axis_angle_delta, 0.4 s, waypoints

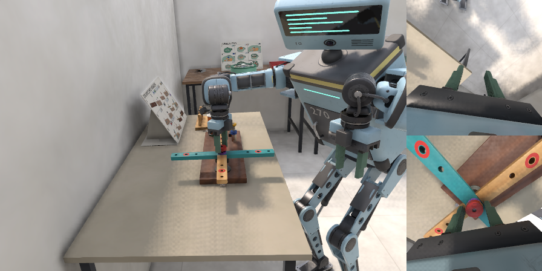R 527 -141 124, -1 0 -100, -84 -54 1, 46. L 414 332 212, 0 1 -100, 0 100 1, 48. Base. Camera 1037 789 617, -39 -84 -38, -89 45 -7

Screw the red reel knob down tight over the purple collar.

right position: 0.0 0.0 0.0; rotation: 0.00 0.00 1.00 50.1
left position: 0.0 0.0 0.0
base: 0.0 0.0 0.0
